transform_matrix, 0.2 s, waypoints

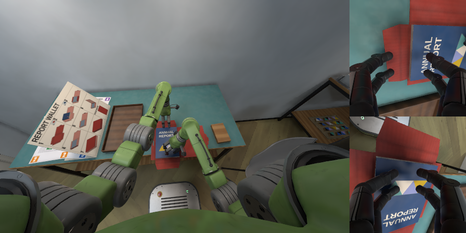R 346 0 40, -10 41 -91, -22 88 42, 32, tips 18 -24 146, 18 24 146, -18 24 146, -18 -24 147. L 541 15 55, -25 0 -97, -97 1 25, 60, tips 19 41 147, 18 -35 146, -18 -35 146, -18 41 146. Base. Head -5 55. Camera 102 -5 745, 57 -5 -82, -9 -100 0
right matrix: -0.970 -0.223 -0.098 0.346 -0.243 0.879 0.409 0.000 -0.005 0.421 -0.907 0.040; gripper: 0.032; thumb: 0.018 -0.024 0.146; index: 0.018 0.024 0.146; middle: -0.018 0.024 0.146; ring: -0.018 -0.024 0.147
left matrix: -0.007 -0.968 -0.253 0.541 -1.000 0.007 0.004 0.015 -0.002 0.253 -0.968 0.055; gripper: 0.060; thumb: 0.019 0.041 0.147; index: 0.018 -0.035 0.146; middle: -0.018 -0.035 0.146; ring: -0.018 0.041 0.146
base: 0.000 0.000 0.000
head: -0.088 0.959

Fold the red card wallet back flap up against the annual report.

right matrix: -0.970 -0.223 -0.101 0.345 -0.245 0.880 0.407 -0.003 -0.002 0.419 -0.908 0.033; gripper: 0.048; thumb: 0.018 -0.040 0.149; ring: -0.018 -0.034 0.149
left matrix: -0.011 -0.967 -0.255 0.553 -1.000 0.012 -0.002 0.014 0.005 0.255 -0.967 0.053; gripper: 0.065; index: 0.018 -0.041 0.147; middle: -0.018 -0.041 0.147
head: -0.090 0.959
